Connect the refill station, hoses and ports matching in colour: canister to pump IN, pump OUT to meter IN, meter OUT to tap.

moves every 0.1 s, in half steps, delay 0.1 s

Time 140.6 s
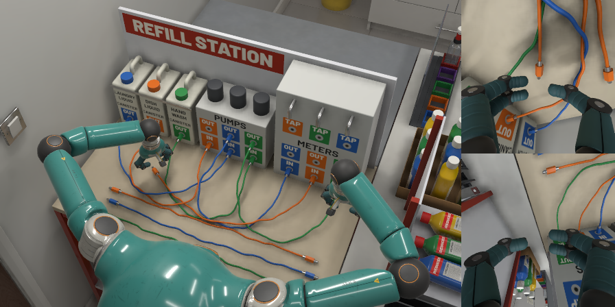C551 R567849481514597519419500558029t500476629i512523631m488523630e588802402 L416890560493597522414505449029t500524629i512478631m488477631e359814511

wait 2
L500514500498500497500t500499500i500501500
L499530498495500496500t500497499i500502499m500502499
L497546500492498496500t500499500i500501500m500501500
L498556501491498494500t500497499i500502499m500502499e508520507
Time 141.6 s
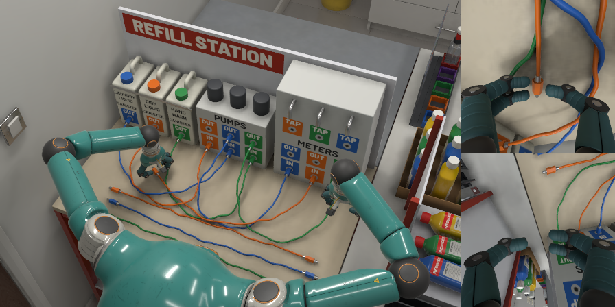C551 R567849481514597519419500558029t500476629i512523631m488523630e588802402 L416904560497599514415505448022t500520629i512480630m488480629e361820512

L500510500t500496500i500505500m500504501
hold
Lt500496500i500505500m500505500
Li500505500m500505500
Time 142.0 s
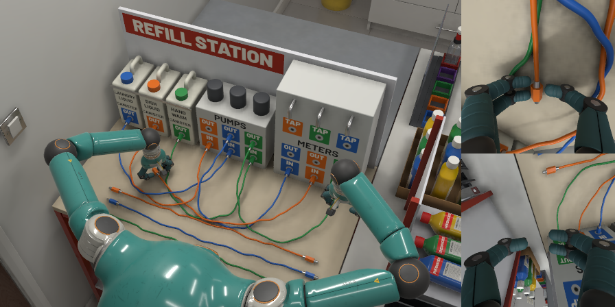C551 R567849481514597519419500558029t500476629i512523631m488523630e588802402 L416906560497599515415505448016t500517629i512483631m488483631e361820513

Lt500497501i500505500m500505500
Lt500502500i500505500m500499500
Li500506500m500499500
Lt500500499i500501499m500501499
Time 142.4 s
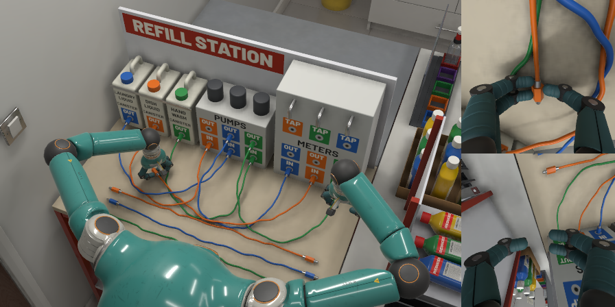C551 R567849481514597519419500558029t500476629i512523631m488523630e588802402 L416906560497599515415505448013t500516630i512487631m488486631e361820513

L500502500t500495498i500502498m500505498
Li500502498
Lt500495498i500503498m500505498
Lt500497499i500502499m500503499
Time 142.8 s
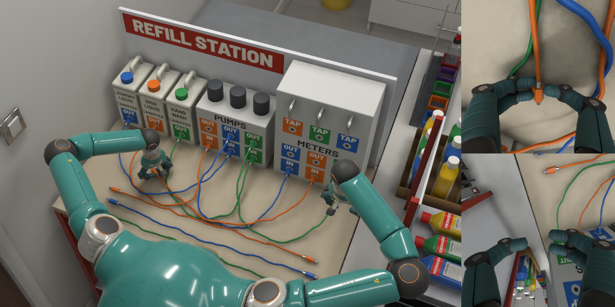C551 R567849481514597519419500558029t500476629i512523631m488523630e588802402 L416906560497599515415505448011t500516629i512489630m488487630e361821513

hold
hold
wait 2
L499494498
L499484498
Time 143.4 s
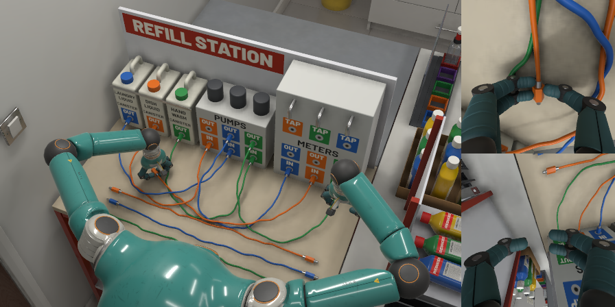C551 R567849481514597519419500558029t500476629i512523631m488523630e588802402 L416906560497599515415505448011t500516629i512489630m488487630e361820512

L499462498
L500440500t500496498i500503499m500504499
L501418502500502500500t500495498
L504404502500506500500t500495497i500503498m500505498
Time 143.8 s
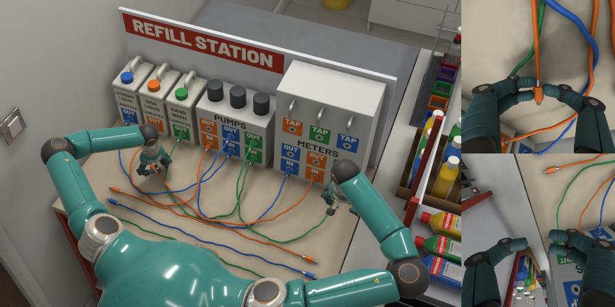C551 R567849481514597519419500558029t500476629i512523631m488523630e588802402 L416896560497599515415505448009t500515629i512489630m488487631e359815511

L508400504500516500500t500494497i500504498
L518404504500524500500m500506497e501462494
L535416503501532502500t500493496i500505498
L551430504502540503500
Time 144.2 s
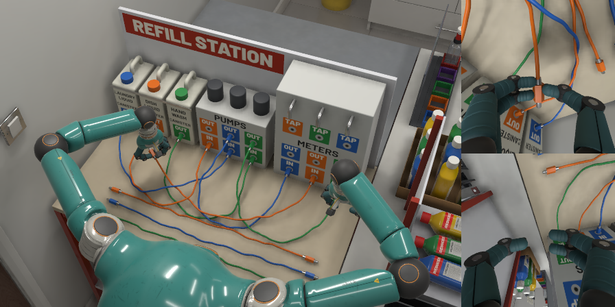C551 R567849481514597519419500558029t500476629i512523631m488523630e588802402 L418875560499599516409505460009t500515630i512489630m488488631e359808510

R500500500 L565448503502546503500t500492495i500506497m500507496
L570464502502550503500
L574484501502550503500
L574498501501550502500t500491495i500507496m500509496
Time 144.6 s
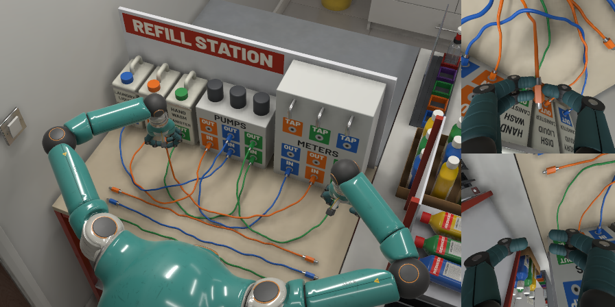C551 R567849481514597519419500558029t500476629i512523631m488523630e588802402 L432865561502598518400504494009t500514630i512489631m488488631e368807515

L571514501501550502500
L570524502502548503500t500490494i500508496
L563530513502540503500e550514520
L554532524501532502500t500488493i500509495m500510495
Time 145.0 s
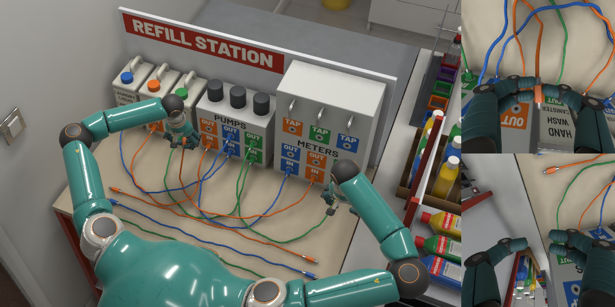C551 R567849481514597519419500558029t500476629i512523631m488523630e588802402 L448869561507598518405501530008t500514630i512490631m488488631e378810519

L541530534502524499500
L528530537502516499500
L517520532503508500500t500487492i500510494m500511494
L510512523501504502500
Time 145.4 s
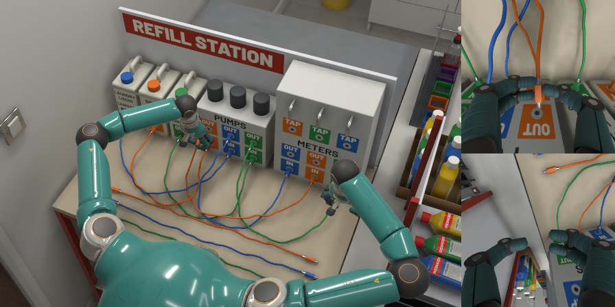C551 R567849481514597519419500558029t500476629i512523631m488523630e588802402 L456874567509598517410501544008t500514630i512490631m488488631e385814521

L506504511500502500500t500486491i500511493m500512493
L501502502
hold
Lt500485489i500512492m500513492
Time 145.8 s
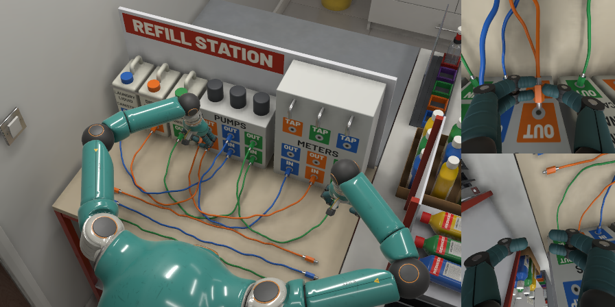C551 R567849481514597519419500558029t500476629i512523631m488523630e588802402 L457876570509598517411500546008t500514630i512490631m488488631e388815522

hold
L505500506505500496500
L507498512509500496500t500484489i500513492m500514492
L509500518511500494500
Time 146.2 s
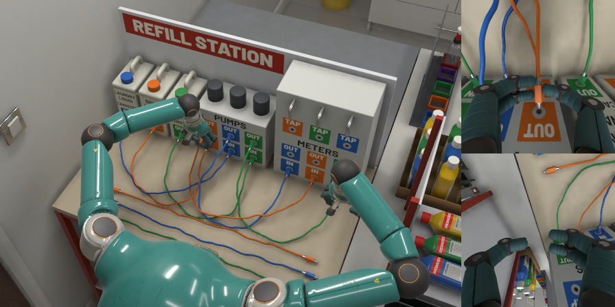C551 R567849481514597519419500558029t500476629i512523631m488523630e588802402 L458876572511597521411500546008t500514630i512490631m488488631e387815522

L513500523511500494500t500483488i500514491m500515491
L513500523
L511500521t500482487m500516490
L508500517
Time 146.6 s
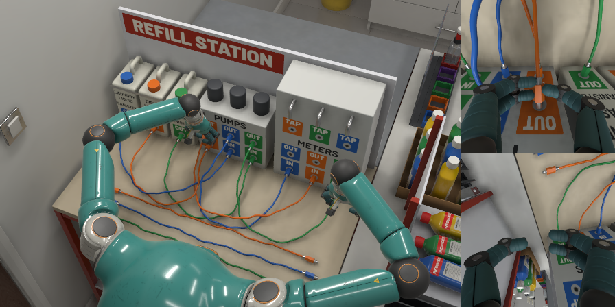C551 R567849481514597519419500558029t500476629i512523631m488523630e588802402 L461876577513596525411500546008t500514630i512490631m488488631e390817523

L504500512t500481486i500515490
L503498508
Lt500481485i500516489m500517489
hold
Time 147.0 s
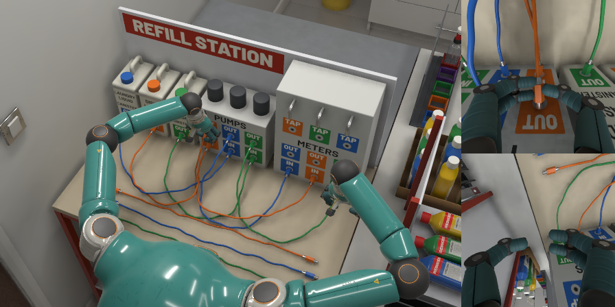C551 R567849480514597519419500558029t500476629i512523631m488523630e588802402 L461876577513596525411500546008t500514630i512489631m488488631e391817523

Lt500480485i500517489m500518489
hold
L504498512t500479484m500518488
L506498518
L507496520t500478483i500518488m500519488
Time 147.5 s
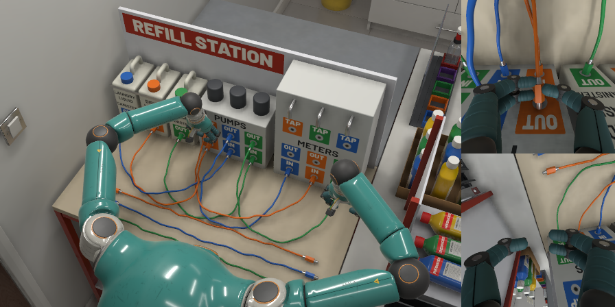C551 R567849480514597519419500558029t500476629i512523631m488523630e588802402 L461876578513596525411500546008t500514630i512489631m488488631e391817523

L508498517
L505498514t500479482m500521486
L507498515
L508498517t500479482i500515488
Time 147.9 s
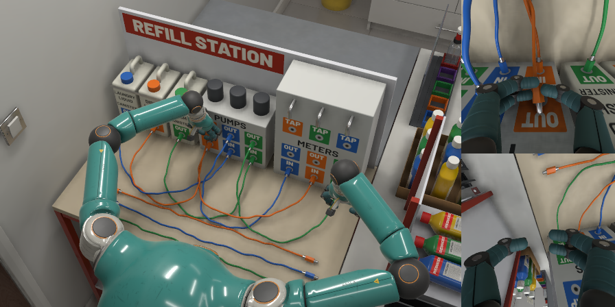C551 R567849480514597519419500558029t500476629i512523631m488523630e588802402 L462876580513596525411500546005t500512629i512494630m488486632e393818523

L509498518
L508498517t500479482i500516487m500523485
L507498515
hold
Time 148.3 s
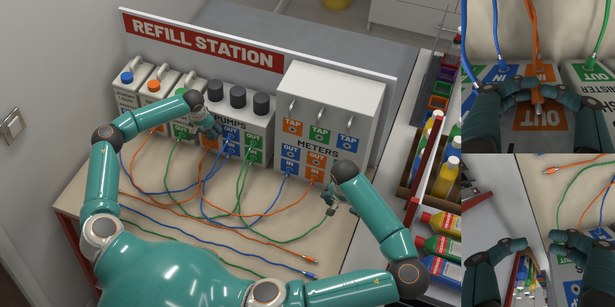C551 R566849480514597519419500558029t500476629i512523631m488523630e588802402 L463876581513596525411500546005t500511628i512493630m488485631e395818523

L505496514t500478482i500517486m500525485
hold
hold
Lt500477480i500518485m500526484
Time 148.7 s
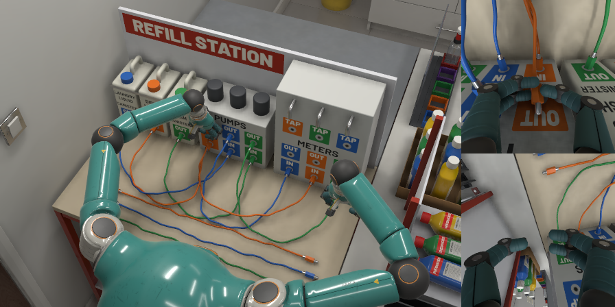C551 R566849480514597519419500558029t500476629i512523631m488523630e588802402 L463876581513596525411500546004t500511628i512494630m488485631e395818523

hold
hold
hold
Li500513490m500526483
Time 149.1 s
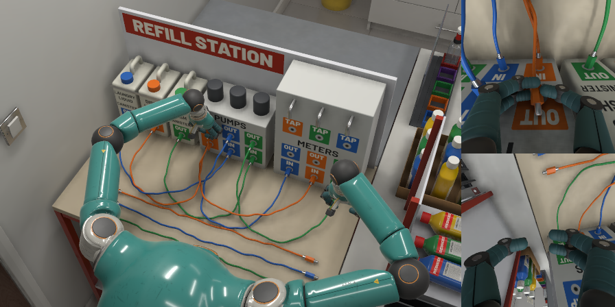C551 R567849480514597519419500558029t500476629i512523631m488523630e588802402 L463876582513596525411500546002t500511628i512497628m488485631e395818523

L506498511i500513489
L508498514
L509498518
L510498520
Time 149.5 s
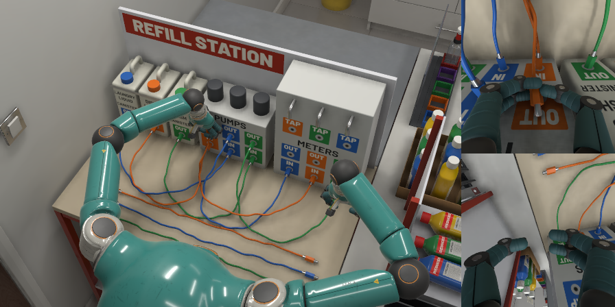C551 R566849480514597519419500558029t500476629i512523631m488523630e588802402 L463876582513596525411500547002t500511628i512497628m488485631e396818523

L511498521
L510498523502498499500
L511498524
hold
L511498524502498499500
hold
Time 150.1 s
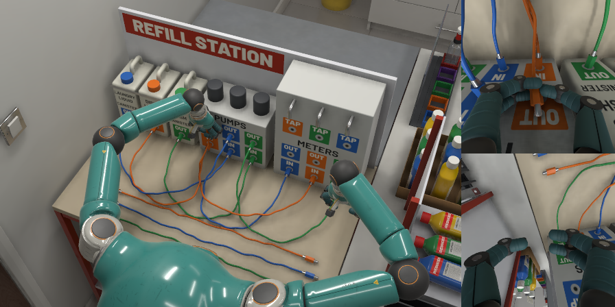C551 R566848480514597519419500558029t500476629i512523631m488523630e588802402 L463876582513596525412500547002t500511628i512497628m488485631e396818523

hold
L507500512500498500500
L509498518
L509496516498496501500
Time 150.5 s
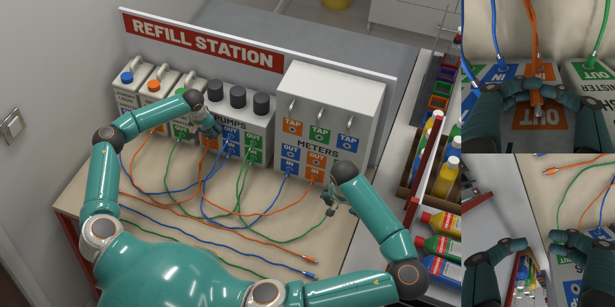C551 R566849480514597519419500558029t500476629i512523631m488523630e588802402 L463876582514596526412500547002t500511628i512497628m488485631e395818523

L506494511
L506494508
L505494506
L504494505
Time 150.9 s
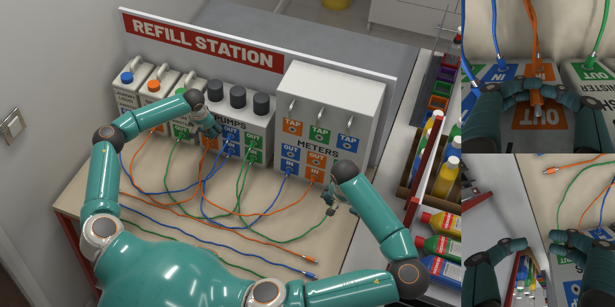C551 R567849480514597519419500558029t500476629i512523631m488523630e588802402 L463876582513596525411500546002t500511628i512498628m488485631e395818523

L505496506497498500500
L505496506
hold
hold
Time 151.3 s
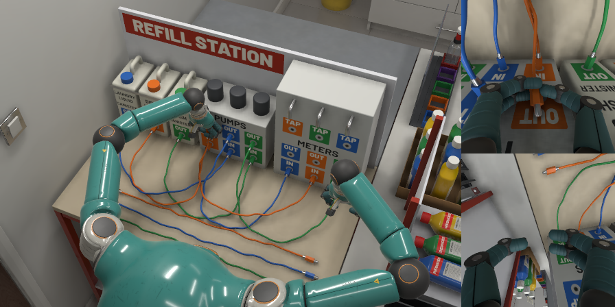C551 R567849480514597519419500558029t500476629i512523631m488523630e588802402 L463876582513596524411500545002t500511628i512498628m488485631e396818523

L506496511
L509498516
L509496518
L510496520
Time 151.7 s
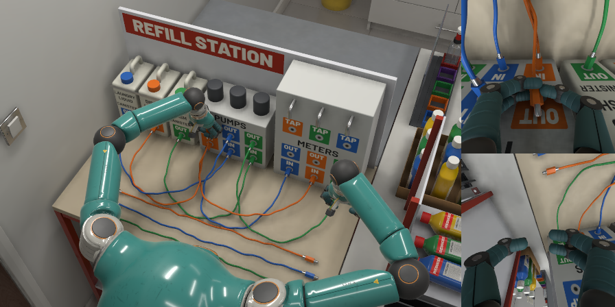C551 R566849480514597519419500558029t500476629i512523631m488523630e588802402 L463876582513596524411500546002t500510628i512498628m488485631e397818523

L510496523
hold
L511496524
L511496524503500498500
hold
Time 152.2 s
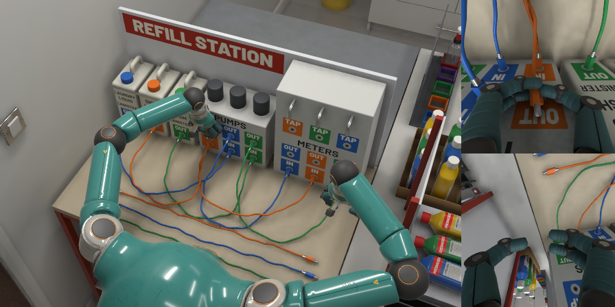C551 R566848480514597519419500558029t500476629i512523631m488523630e588802402 L463876582513596524412500547002t500511628i512498628m488485631e396819523

L511496524502498499500
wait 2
L512496526
hold
L513496527
L513496530
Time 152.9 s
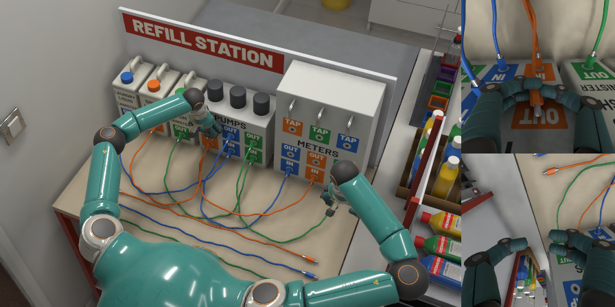C551 R566848480514597519419500558029t500476629i512523631m488523630e588802402 L463876582513596524412500547002t500511628i512498628m488485631e396819523

hold
R503504508 L514496532
hold
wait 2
L513496527
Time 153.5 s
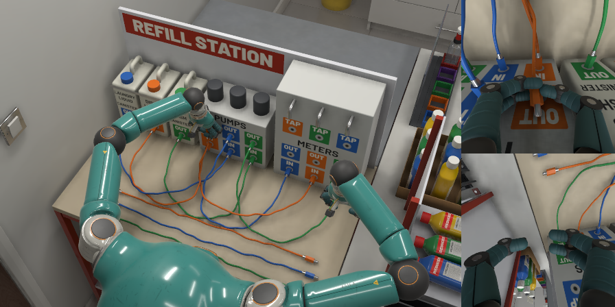C551 R566848480514597519419500558029t500476629i512523631m488523630e588802402 L463876582513596524412500547002t500510628i512498628m488485631e397819523

L513496523503496498500
L508498517505496496500
L506498511505496496500
L506498508503496498500
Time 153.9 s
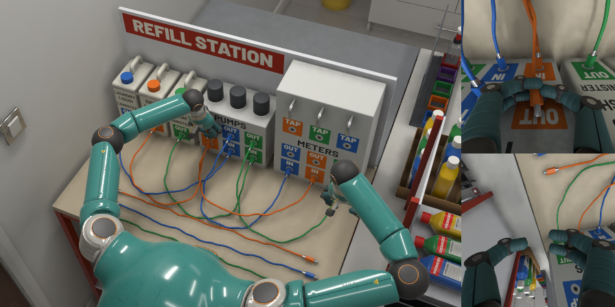C551 R566849480514597519419500558029t500476629i512523631m488523630e588802402 L463876582514595527411500547001t500510628i512499627m488485631e394818523

L505498504502496499500
hold
Lt500476481i500512492m500530482
hold
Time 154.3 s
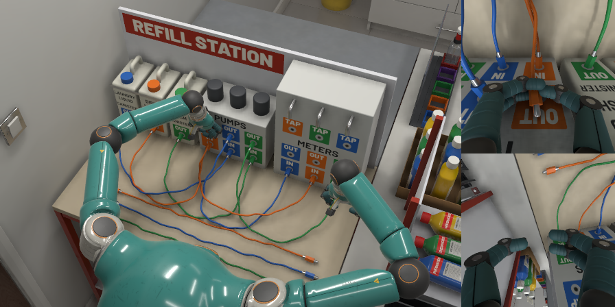C551 R567849480514597519419500558029t500476629i512523631m488523630e588802402 L463876582514595528411500545000t500509627i512501625m488485632e393818523

hold
Li500512490m500531479
L504500505
hold
L505500506
L506500511
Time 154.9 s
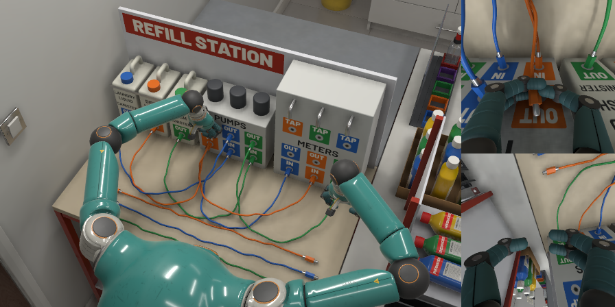C551 R566849480514597519419500558029t500476629i512523631m488523630e588802402 L462876582514595528411500545000t500508628i512503626m488484633e394818523

L509500516
L509498518
L509498521
L510498523
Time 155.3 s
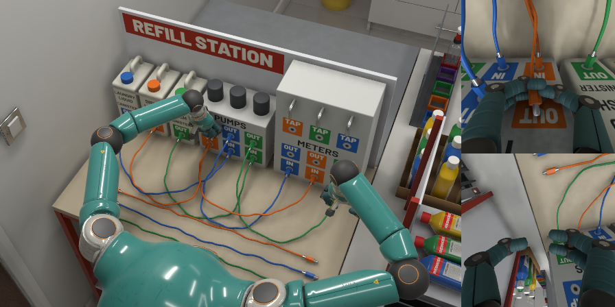C551 R566849480514597519419500558029t500476629i512523631m488523630e588802402 L462876582514595527411500545000t500508628i512503626m488484633e394819523

L511498524
L511498524503498498500
hold
L512498526
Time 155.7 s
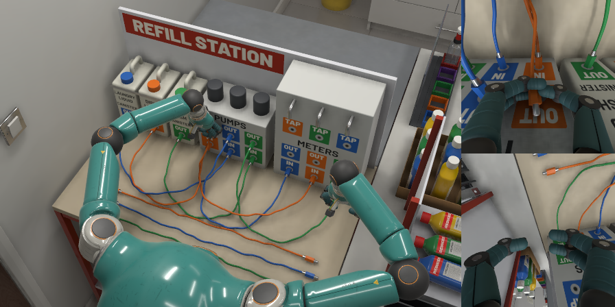C551 R566848480514597519419500558029t500476629i512523631m488523630e588802402 L462876582514595527411500546000t500508628i512503626m488484633e394819523

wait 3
L512498529
L513498530
L514498532
hold
hold
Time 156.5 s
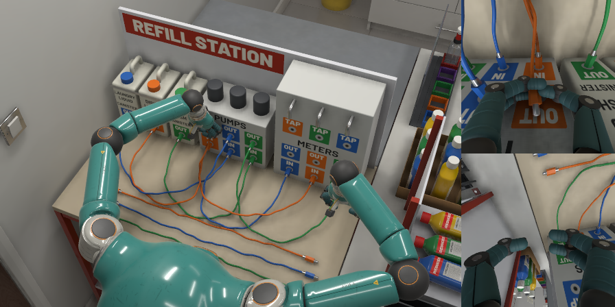C551 R566848480514597519419500558029t500476629i512523631m488523630e588802402 L462876582514595527412500547000t500508628i512503626m488484633e395819523

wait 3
L512498526
L509498518
L502498503
L492498486
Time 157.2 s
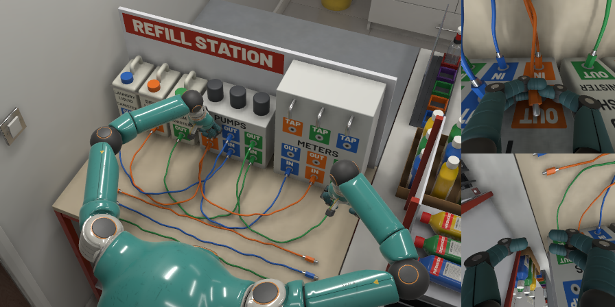C551 R567849480514597519419500558029t500476629i512523631m488523630e588802402 L462876582515595528411500546000t500508628i512503626m488484633e393819523

L479498469496492501500
L460498455490486500500t500476480i500512490m500532479
L444496457483478498500
L434498463476470498500
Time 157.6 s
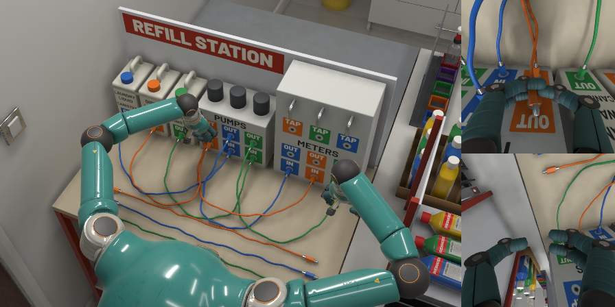C551 R567849480514597519419500558029t500476629i512523631m488523630e588802402 L455875574513596523407503537000t500507628i512503627m488484634e384817522

L426498469472464496500
L421500470469462496500e449488483
L420502471468460497500
L425506474468460497500
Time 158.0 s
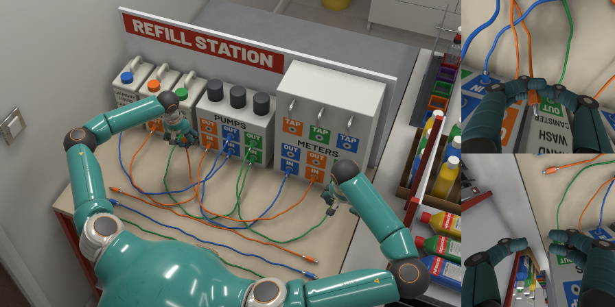C551 R567849481514597519419500558029t500476629i512523631m488523630e588802402 L438875567511599505401511508000t500507628i512503627m488484634e373815518

L430520481468460497500
L436530486469460499500
L440538488469458499500
L444542490469460499500m500533477
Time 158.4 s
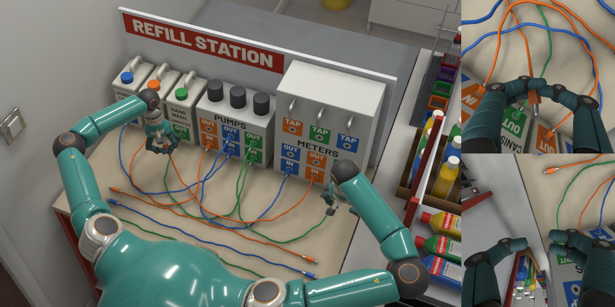C551 R567849481514597519419500558029t500476629i512523631m488523630e588802402 L424881563515598485404511475000t500507628i512503627m488484634e367818515

L448546492470462497500
L455548494475468497500
L466552496482476499500
L479552496489484499500
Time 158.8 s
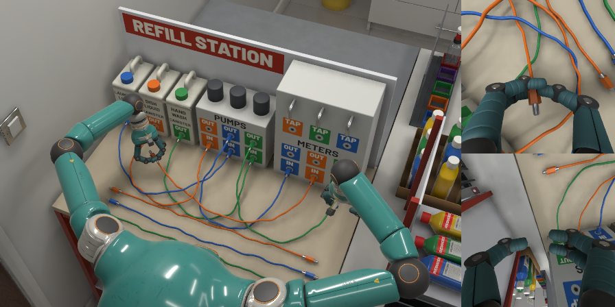C551 R567849481514597519419500558029t500476629i512523631m488523630e588802402 L415890561521594472412506453000t500507628i512503627m488484634e365822515

L490550497e504518502
L496544498498498501500
L500534500
L500528500
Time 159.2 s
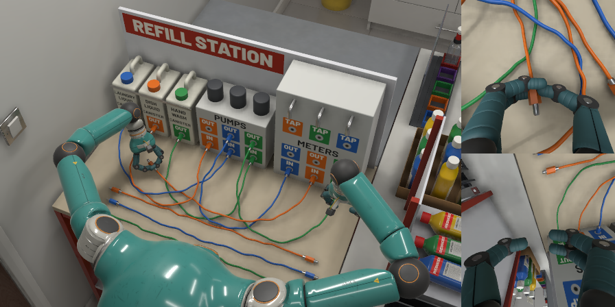C551 R567849481514597519419500558029t500476629i512523631m488523630e588802402 L413901561523592469415504448000t500507628i512503627m488484634e366828515

L500518500
L500512500
hold
hold
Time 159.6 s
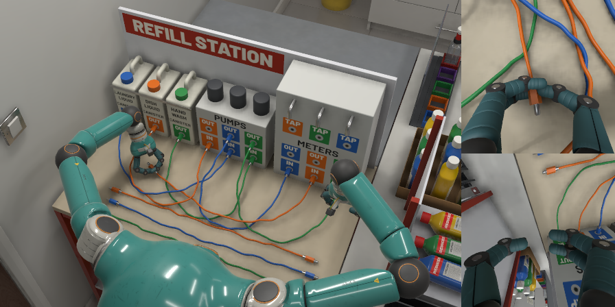C551 R567849481514597519419500558029t500476629i512523631m488523630e588802402 L413903561523592470415504448000t500507628i512504627m488484634e366830515

L502500499
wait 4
Lt500482485i500509492m500527484
Lt500493496i500503498m500510496
Lt500501500i500499500m500500501
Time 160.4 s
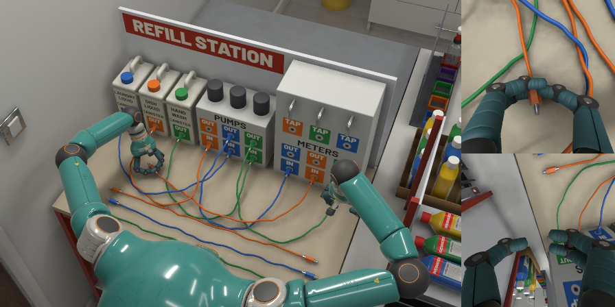C551 R567849481514597519419500558029t500476629i512523631m488523630e588802402 L413903561523592470415504448000t500507628i512504627m488483634e366829515

Lt500502500i500497500m500499500
Lt500504500i500496500m500498499
Lt500505500i500495500m500498498
Lt500512502i500481503m500492496
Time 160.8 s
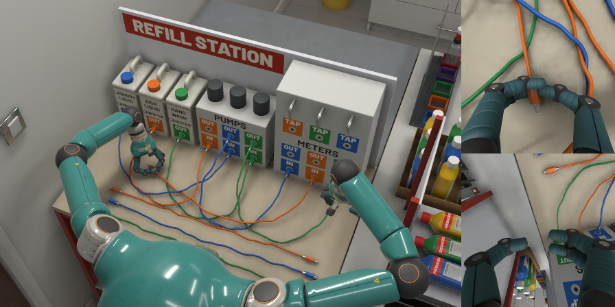C551 R567849481514597519419500558029t500476629i512523631m488523630e588802402 L413903561523592470415504448002t500509627i512501627m488480635e366829515

Lt500517503i500477503m500488495
Li500479503m500493497
Li500487502m500500499
Lt500503500i500493501
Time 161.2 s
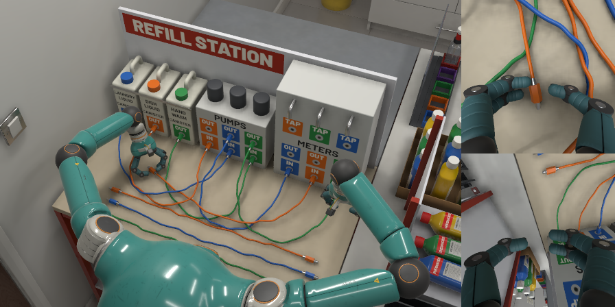C551 R567849481514597519419500558029t500476629i512523631m488523630e588802402 L413903561523592470415504448033t500525630i512478630m488472631e366829515

Lt500501499
Lm500502500
hold
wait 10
L500496500504498502500
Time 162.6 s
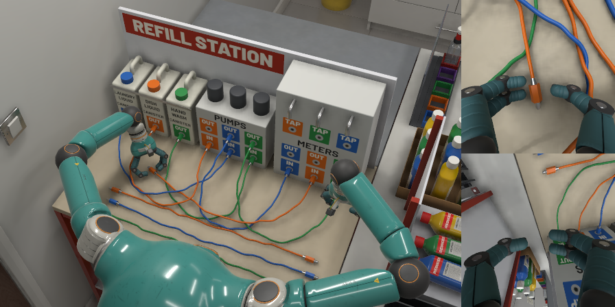C551 R567849481514597519419500558029t500476629i512523631m488523630e588802402 L413903561523593470415504448034t500526629i512475631m488475631e366829515

L500492500509496506500
L501484502516492511500t500496499i500503499m500504499
L501478502521490517500t500497500i500502500m500503500
L501472502527486522500t500494498i500505498m500505498
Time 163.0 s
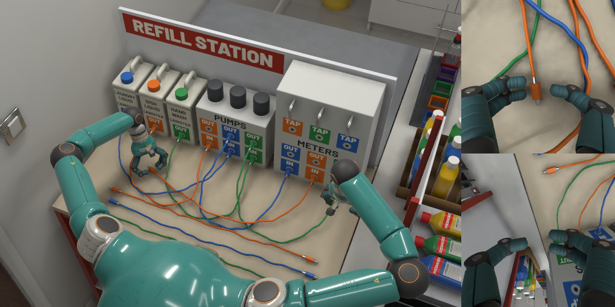C551 R567849481514597519419500558029t500476629i512523631m488523630e588802402 L413900561517597481417503444030t500524629i512477630m488477631e362825513

L501468502531484524500t500500501i500501500m500501500
L503466500534484524500t500497499i500503499m500504499
L503468500535482526500t500502501i500499501m500498501
L503472500531484524500m500498501
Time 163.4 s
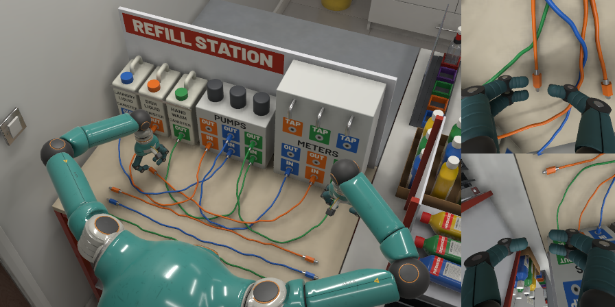C551 R567849481514597519419500558029t500476629i512523631m488523630e588802402 L413894562499600506424503435025t500522629i512479630m488480630e359817511

L503476500525488519500
L500484500517490512500
L500490500510494507500
L500494500504498505500
